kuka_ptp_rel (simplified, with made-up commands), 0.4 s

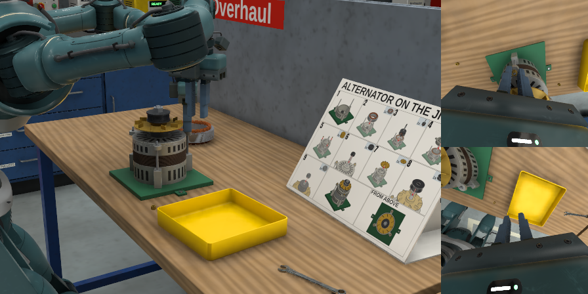R joints 111 54 -98 117 -75 93 -158, 389 -211 238, -1 0 -100, 65 -76 0, 18. L joints 98 16 -104 88 -82 79 -133, 471 30 133, 0 1 -100, -38 -93 0, 14. Torso joints 405. Base. Camera -105 -1289 547, 43 85 -31, 89 -45 1

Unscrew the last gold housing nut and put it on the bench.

L: PTP_REL {A1 0.01, A2 0.15, A3 0.06, A4 0.30, A5 -0.22, A6 -0.17, A7 -0.55}
L: GRIP(0.0)
